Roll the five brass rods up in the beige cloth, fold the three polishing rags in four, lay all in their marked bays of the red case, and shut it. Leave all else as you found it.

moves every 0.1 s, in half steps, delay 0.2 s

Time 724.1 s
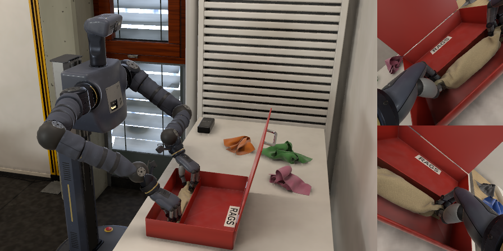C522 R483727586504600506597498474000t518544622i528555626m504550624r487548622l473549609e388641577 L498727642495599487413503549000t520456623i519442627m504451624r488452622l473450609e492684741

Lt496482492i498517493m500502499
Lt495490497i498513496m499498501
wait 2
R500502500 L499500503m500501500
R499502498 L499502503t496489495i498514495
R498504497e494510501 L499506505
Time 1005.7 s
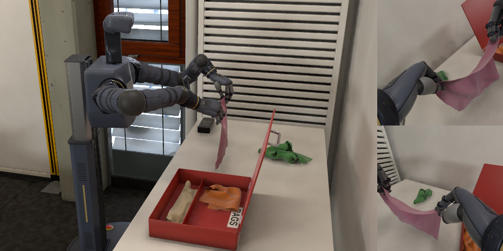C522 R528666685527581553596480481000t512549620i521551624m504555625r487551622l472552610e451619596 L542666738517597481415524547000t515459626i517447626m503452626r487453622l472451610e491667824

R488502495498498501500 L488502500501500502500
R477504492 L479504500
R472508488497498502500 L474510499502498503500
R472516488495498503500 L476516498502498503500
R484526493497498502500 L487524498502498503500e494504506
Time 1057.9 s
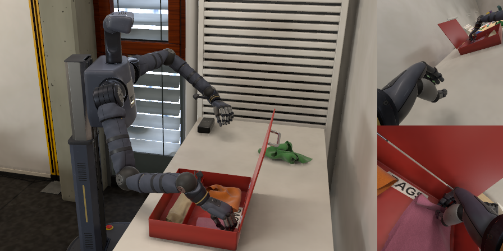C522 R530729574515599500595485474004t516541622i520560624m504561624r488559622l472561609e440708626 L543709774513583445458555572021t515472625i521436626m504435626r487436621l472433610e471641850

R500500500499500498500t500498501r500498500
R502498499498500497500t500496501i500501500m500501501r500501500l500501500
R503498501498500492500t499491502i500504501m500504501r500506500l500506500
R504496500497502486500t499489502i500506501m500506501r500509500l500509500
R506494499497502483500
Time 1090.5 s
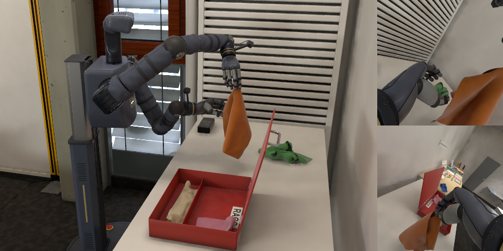C522 R551635695517595472495472404000t516542623i521554625m504552624r488548622l473551609e484591679 L541672718588527462456520412054t515488624i521418626m504419626r487418621l472416609e464713774

L506500483e512492489
L504500479500498500500e517488490
L501500478500496500500e520486486
L500500479498494501500e518486483
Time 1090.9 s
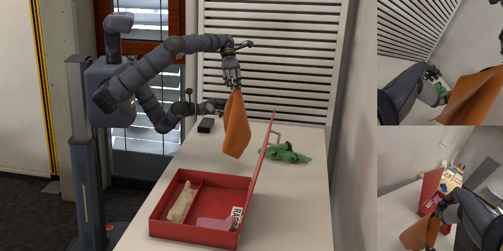C522 R551635695517595472495472404000t516542623i521554625m504552624r488548622l473551609e484591679 L543672715588527462456520412054t515488624i521418626m504419626r487418621l472416609e467711773

L499500478500492500500e517484477
L499498478500492500500e516484475
L500498479500492500500e518484478
L504500484501494502500e519484485
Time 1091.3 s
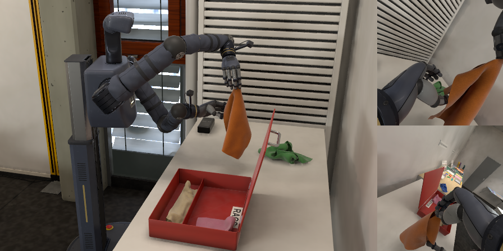C522 R551635695517595472495472404000t516542623i521554625m504552624r488548622l473551609e484591679 L543672710590527467461520410054t515488624i521418626m504419626r487418621l472416609e471708769

L507500489e518486495
L508500493e516488500
Le510492501
L502500499
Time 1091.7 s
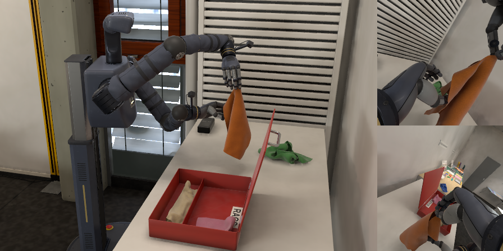C522 R551635694517595472495472404000t516542623i521554625m504552624r488548622l473551609e484591679 L544672707591528470464520409054t515488624i521418626m504419626r487418621l472416609e475705766

hold
hold
hold
hold
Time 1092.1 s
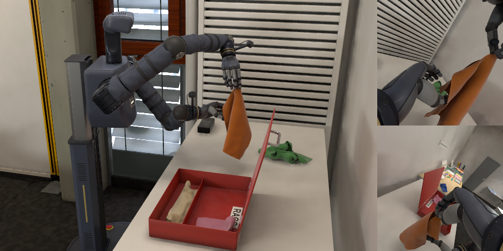C522 R551635695517595472495472404000t516542623i521554625m504552624r488548622l473551609e484591679 L544672707591528470464520409054t515488624i521418626m504419626r487418621l472416609e476704766

hold
hold
hold
hold
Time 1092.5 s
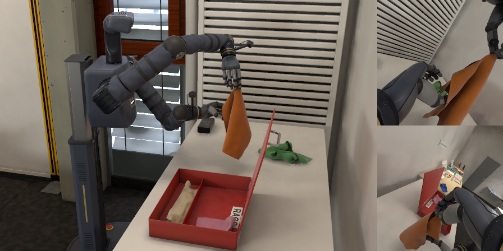C522 R551635695517595472495472404000t516542623i521554625m504552624r488548622l473551609e484591679 L545672707591528470464520409054t515488624i521418626m504419626r487418621l472416609e476704766

hold
hold
hold
hold
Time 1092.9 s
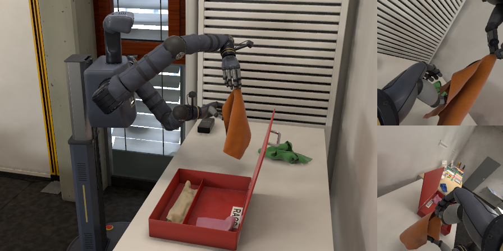C522 R551635695517595472495472404000t516542623i521554625m504552624r488548622l473551609e484591679 L545672707591528470464520409054t515488624i521418626m504419626r487418621l472416609e476704766

hold
hold
hold
hold
hold
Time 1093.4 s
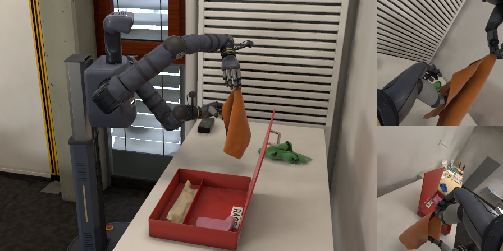C522 R551635695517595472495472404000t516542623i521554625m504552624r488548622l473551609e484591679 L545672707591528470464520409054t515488624i521418626m504419626r487418621l472416609e476704766

hold
hold
hold
hold
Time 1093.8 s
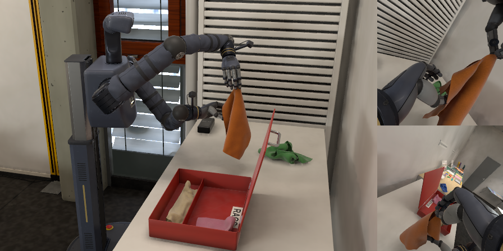C522 R551635695517595472495472404000t516542623i521554625m504552624r488548622l473551609e484591679 L545672707591528470464520409054t515488624i521418626m504419626r487418621l472416609e476704766

hold
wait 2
Le508496502
L503498498e514490504
L507498496e515486503
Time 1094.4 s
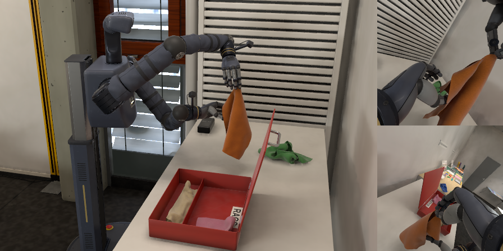C522 R551635695517595472495472404000t516542623i521554625m504552624r488548622l473551609e484591679 L545672707591528470464520409054t515488624i521418626m504419626r487418621l472416609e476704766

L507500496e515486503
L506500494e515486503
L506498494e515486503
L505498497e515486503
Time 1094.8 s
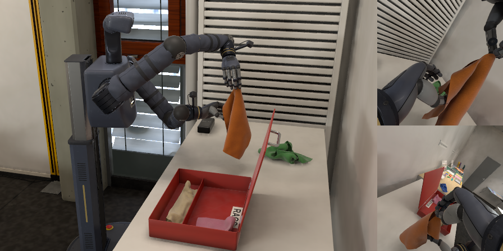C522 R551635695517595472495472404000t516542623i521554625m504552624r488548622l473551609e484591679 L546672706591528470464520409054t515488624i521418626m504419626r487418621l472416609e479701767

L503500498e514490504
Le508494502
hold
hold
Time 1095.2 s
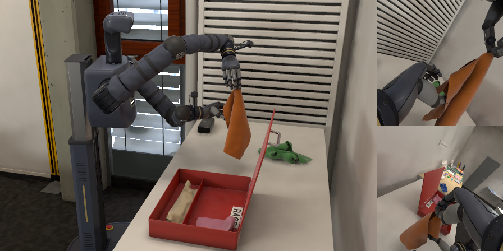C522 R551635695517595472495472404000t516542623i521554625m504552624r488548622l473551609e484591679 L547672705591528470464520409054t515488624i521418626m504419626r487418621l472416609e483699768

hold
hold
hold
hold
